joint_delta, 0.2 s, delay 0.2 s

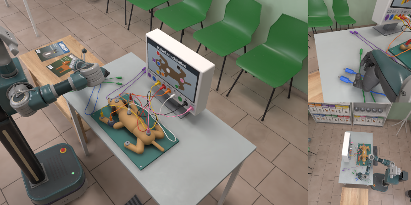R joints 101 9 -115 108 -131 80 -23, 537 103 32, 29 36 -89, 78 -62 1, 12, tips 17 27 106, 17 67 108, 6 43 74, -10 40 66, -21 39 60. Torso joints 577. Base. Camera 146 -1198 1209, 35 58 -74, 86 -51 0

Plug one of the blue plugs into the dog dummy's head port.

R471468493425489466475501t500500500i500500500m500500500r500500500l500500500 B500500500
